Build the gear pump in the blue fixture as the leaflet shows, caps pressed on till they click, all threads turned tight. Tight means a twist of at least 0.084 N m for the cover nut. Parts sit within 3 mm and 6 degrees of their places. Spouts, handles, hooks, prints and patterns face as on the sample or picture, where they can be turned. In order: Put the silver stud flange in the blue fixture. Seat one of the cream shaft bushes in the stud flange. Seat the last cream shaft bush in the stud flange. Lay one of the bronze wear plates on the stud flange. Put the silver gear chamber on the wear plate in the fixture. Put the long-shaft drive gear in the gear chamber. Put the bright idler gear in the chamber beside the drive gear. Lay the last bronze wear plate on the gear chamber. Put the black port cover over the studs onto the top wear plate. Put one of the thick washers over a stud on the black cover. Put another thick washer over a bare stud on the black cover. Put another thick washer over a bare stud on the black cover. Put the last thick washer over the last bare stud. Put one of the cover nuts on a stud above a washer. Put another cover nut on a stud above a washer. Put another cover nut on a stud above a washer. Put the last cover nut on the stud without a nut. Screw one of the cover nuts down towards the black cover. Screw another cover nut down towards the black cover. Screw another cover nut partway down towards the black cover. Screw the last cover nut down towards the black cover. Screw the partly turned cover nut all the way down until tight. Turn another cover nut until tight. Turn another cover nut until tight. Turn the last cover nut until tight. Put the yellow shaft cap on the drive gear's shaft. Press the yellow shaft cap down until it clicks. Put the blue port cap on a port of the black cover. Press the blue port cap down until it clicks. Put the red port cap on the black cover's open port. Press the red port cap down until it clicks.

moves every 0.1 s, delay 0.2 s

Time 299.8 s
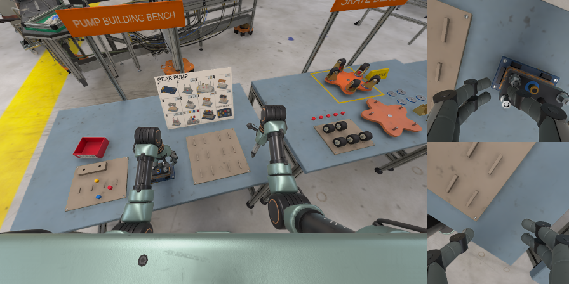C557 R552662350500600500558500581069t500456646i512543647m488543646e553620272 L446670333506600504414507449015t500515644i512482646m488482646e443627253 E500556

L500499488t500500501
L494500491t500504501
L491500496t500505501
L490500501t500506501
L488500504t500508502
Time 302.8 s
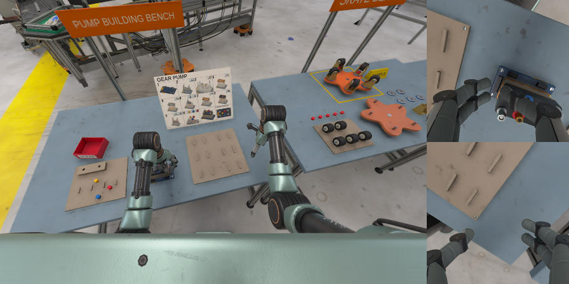C556 R551662351499600500558500581069t500456646i512543647m488543646e551620273 L444670330507600504415507449011t500510642i512482646m488482646e440628250 E500556

L494502512t500516505
L497504510t500517506
L501505506t500518506
L504503502t500517505
L504504497t500516505
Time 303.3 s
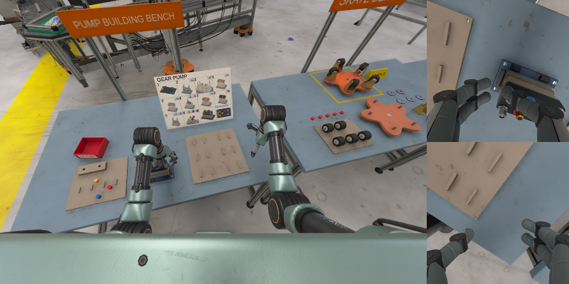C556 R551662351499600500558500581069t500456646i512543647m488543646e552620274 L445669335506600504415507448017t500516644i512482646m488482646e441627255 E500556

L502504493
L498503491t500511503
L494501491t500509502
L490499493t500507501
L488499496t500505501
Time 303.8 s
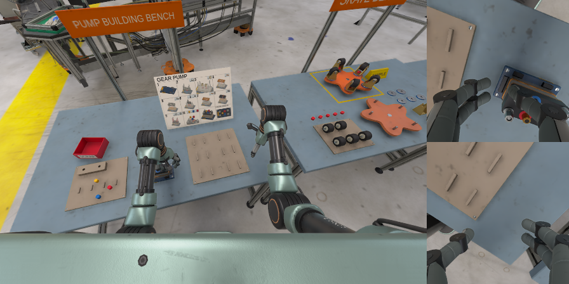C557 R551662351499600500558500581069t500456646i512543647m488543646e552620273 L446670330506600504415507448027t500526648i512482646m488482646e444627250 E500556

L488499501
L490500505t500498499
L494500507t500492498
L498499508t500491497
L502499508t500491498
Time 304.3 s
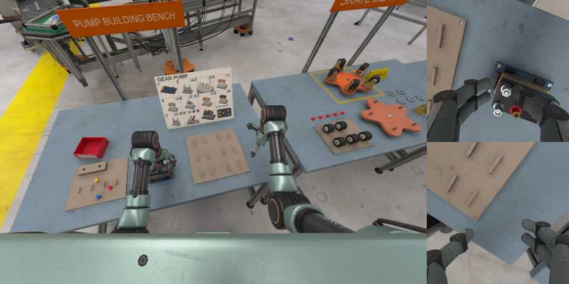C557 R552662351500600500558500581069t500456646i512543647m488543646e553620273 L442671332506600504415507448027t500526647i512482646m488482646e439627251 E500556

L506498508t500492498
L510498504t500491498
L513499499t500490497
L513499493t500490497
L510499488t500493498
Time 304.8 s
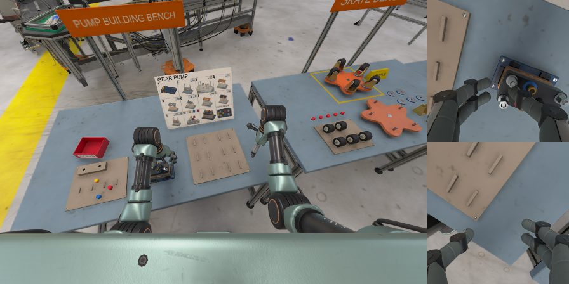C557 R552662351500600500558500581069t500456646i512543647m488543646e553620272 L445671335506600504414507449021t500521646i512482646m488482646e442627253 E500556

L505499485
L499499487
L494500492t500503501
L491500496t500505501
L490500501t500507502
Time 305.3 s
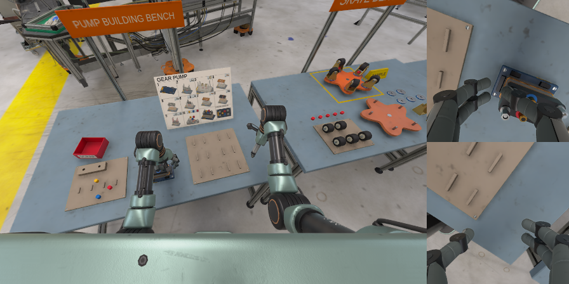C557 R551662351500600500558500581069t500456646i512543647m488543646e552620273 L446670330506600504415507449013t500513643i512482646m488482646e443627250 E500556

L488500503t500509503
L485500501501500500500t500512504
L482502496502500498500t500514505
L484503496t500517505
Lt500513504
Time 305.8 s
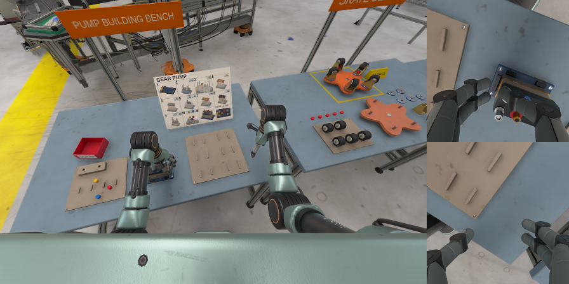C556 R551662351499600500558500581069t500456646i512543647m488543646e551620273 L441670329507600504415509448015t500515644i512482646m488482646e435628249 E500556

Lt500501500
Lt500497499
L502499499t500497499
L505498503500500502500t500496499
L508498508499500503500
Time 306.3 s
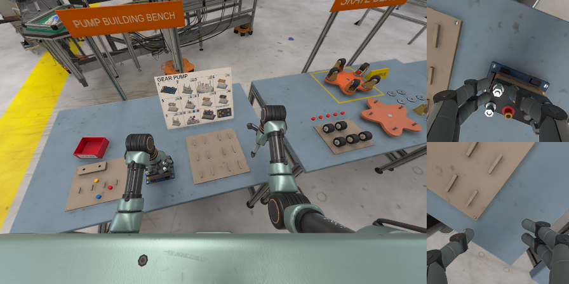C557 R551662351500600500558500581069t500456646i512543647m488543646e552620273 L440671329508600505415509449022t500521646i512482646m488482646e435628247 E500556

L506498510
L503499511
L504499510
L507499508t500494499
L511499504t500493498
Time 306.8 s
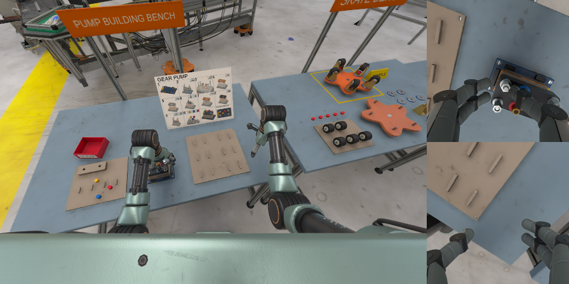C557 R552662351500600500558500581069t500456646i512543647m488543646e553620273 L442671333505600504415506448025t500524646i512482646m488482646e440627253 E500556

L512499499t500491498
L512499493
L509499488t500495499
L504500486
L499500488t500501500
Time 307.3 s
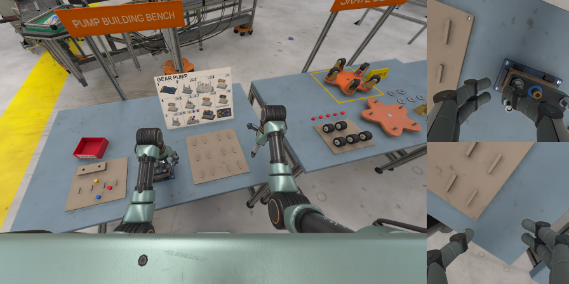C557 R551662351500600500558500581069t500456646i512543647m488543646e552620272 L446671332505600504414507449015t500514644i512482646m488482646e443627252 E500556

L494500492t500502501
L491500496t500504501
L490499501t500505502
L488499505t500508502
L488499509t500510503
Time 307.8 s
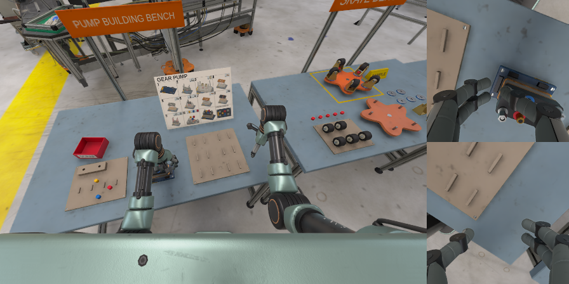C557 R551662351499600500558500581069t500456646i512543647m488543646e552620273 L444671330506600504415507449011t500510643i512482646m488482646e441628249 E500556

L490500512t500514504
L494502512t500516505
L497503511t500518506
L501505507t500519506
L503505502t500520506
